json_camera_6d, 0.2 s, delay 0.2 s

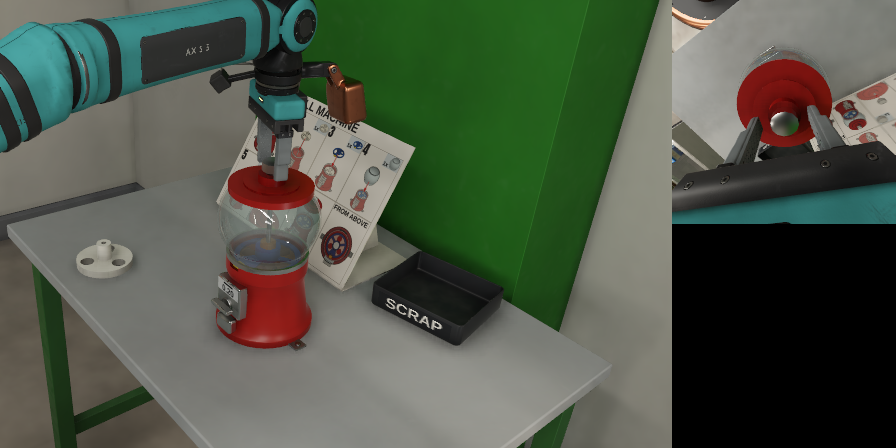R -99 -95 1137, -10 87 48, -44 -47 77, 60. Camera 776, 9 -87 -48
{"arm": {"position": [-0.099, -0.095, 1.137], "rotation": [-0.895, 0.137, -0.425, -0.436, -0.473, 0.765], "gripper": 0.060}}

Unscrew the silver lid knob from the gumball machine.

{"arm": {"position": [-0.099, -0.095, 1.137], "rotation": [-0.895, 0.139, -0.424, -0.437, -0.471, 0.767], "gripper": 0.017}}
